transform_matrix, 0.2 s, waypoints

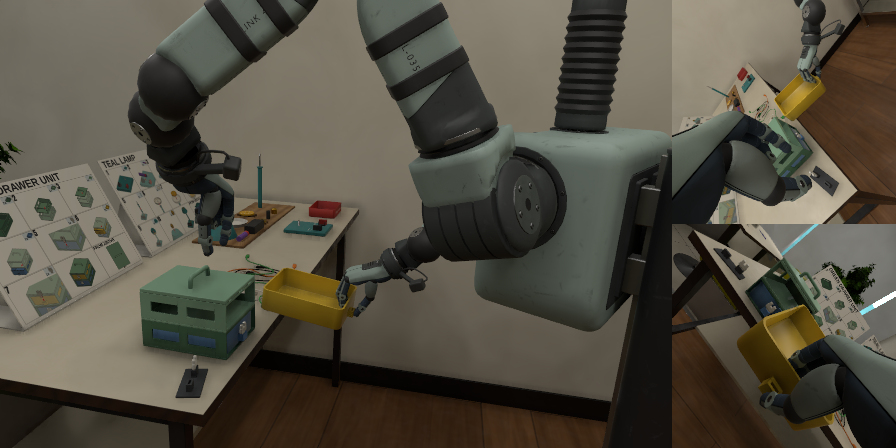R 455 -48 862, 24 14 -96, 76 60 27, 10, tips 12 24 105, 17 48 105, 3 46 105, -11 43 103. L 406 309 1094, -1 0 -100, -46 89 0, 19, tips 12 -17 104, 13 -61 105, 5 -37 63, -9 -34 55. Base. Camera -167 724 1323, 63 -73 -27, -75 -66 4
right matrix: -0.610 0.756 0.238 0.455 0.791 0.596 0.136 -0.048 -0.039 0.271 -0.962 0.862; gripper: 0.010; thumb: 0.012 0.024 0.105; index: 0.017 0.048 0.105; middle: 0.003 0.046 0.105; ring: -0.011 0.043 0.103
left matrix: -0.889 -0.459 -0.005 0.406 -0.459 0.889 0.001 0.309 0.004 0.004 -1.000 1.094; gripper: 0.019; thumb: 0.012 -0.017 0.104; index: 0.013 -0.061 0.105; middle: 0.005 -0.037 0.063; ring: -0.009 -0.034 0.055
base: 0.000 0.000 0.000

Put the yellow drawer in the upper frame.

right matrix: -0.610 0.755 0.239 0.453 0.791 0.596 0.137 -0.044 -0.039 0.273 -0.961 0.862; gripper: 0.000; thumb: 0.012 0.044 0.098; index: 0.017 0.037 0.101; middle: 0.004 0.039 0.103; ring: -0.011 0.040 0.101
left matrix: -0.889 -0.459 -0.007 0.407 -0.459 0.889 0.002 0.309 0.005 0.005 -1.000 1.094; index: 0.012 -0.061 0.105
